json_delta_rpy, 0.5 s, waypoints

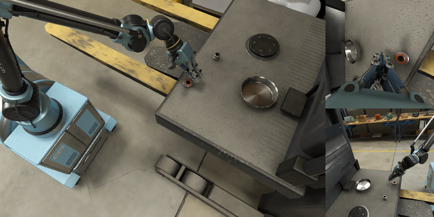R 856 437 76, 64 -2 -77, -76 4 -64, 0. Camera 1011 -63 860, -24 35 -90, 87 48 -5

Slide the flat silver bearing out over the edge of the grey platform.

{"arm": {"position": {"x": 2.3, "y": -9.4, "z": -47.9}, "rotation": {"roll": -0.4, "pitch": -0.3, "yaw": 0.4}}}
